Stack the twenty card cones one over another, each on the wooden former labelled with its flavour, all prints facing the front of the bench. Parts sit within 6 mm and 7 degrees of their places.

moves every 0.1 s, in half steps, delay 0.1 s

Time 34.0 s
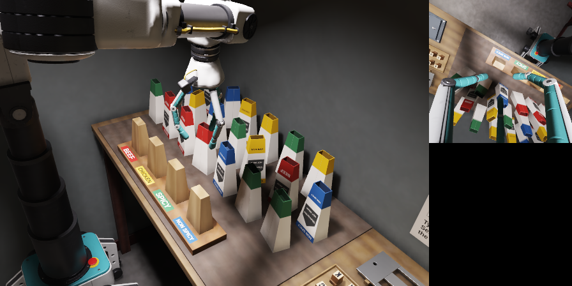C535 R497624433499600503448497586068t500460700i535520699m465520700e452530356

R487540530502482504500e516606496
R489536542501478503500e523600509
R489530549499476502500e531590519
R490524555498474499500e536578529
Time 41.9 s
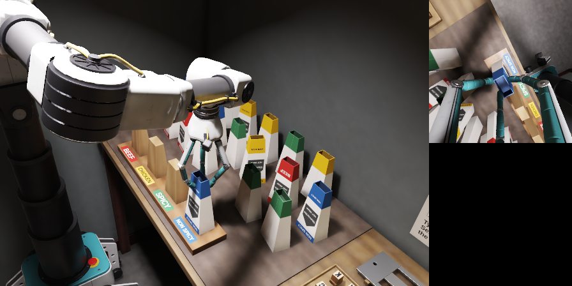C535 R497658430497600499410498544033t500479699i523514700m481510698e458558358

hold
R497500501t500502500i495497499m502501500
Rt500501500i498499500m501500500
Rt500499500i501500500m499500500
Rt500498500i501501500m499501500
R497498501t500498500i502501500m498501500
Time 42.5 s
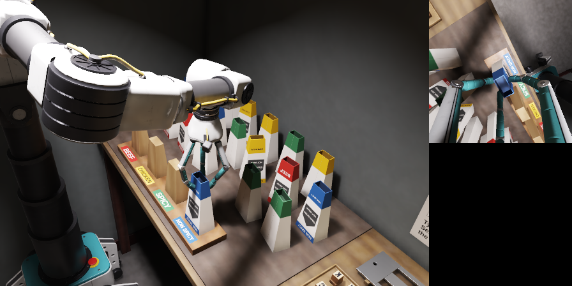C535 R497659430498600499410499544035t500479699i524514700m481510698e458558358

R497490501t500497500i502501500m497502500
R496468502t500493500i504502500m494504500
R496440502t500487501i509505500m490507501
R496414502t500485501i511506500m488508501
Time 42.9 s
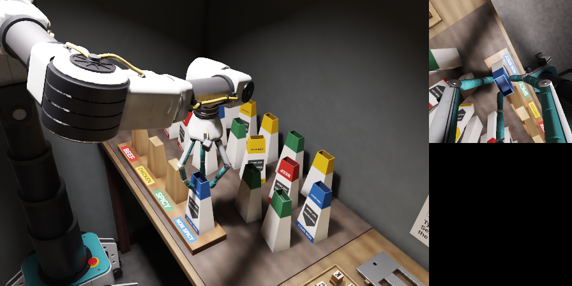C535 R497657430498600499410499544045t500473699i527516700m476513699e457558357

R499402502i507504500m490506501
R517420510500502500500i502501500
R542448523500504500500
R575482538500510500500
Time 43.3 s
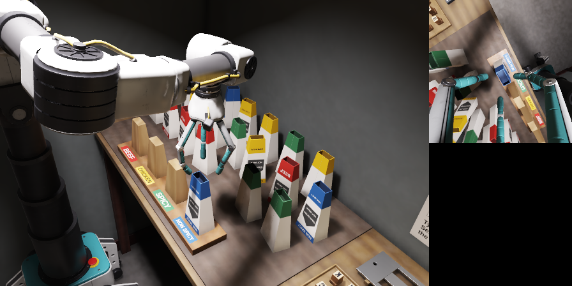C535 R498644431498600499411499545068t500460700i536521700m465520700e456554356

R600506551501516498500e556566555
R613526556501520498500e562572568
R617538558500520496500e565568579
R611548555500520496500
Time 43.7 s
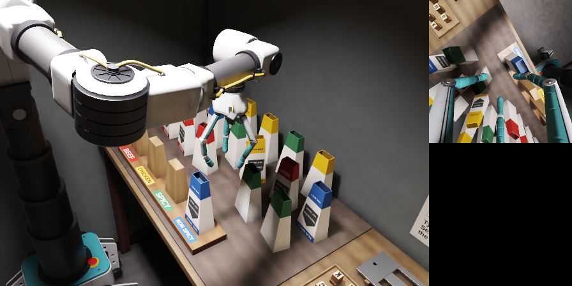C535 R514645438498600500415498552068t500460700i535521700m465520700e464563364

R604552553500518496500
R582546542
R560536532
R535520519
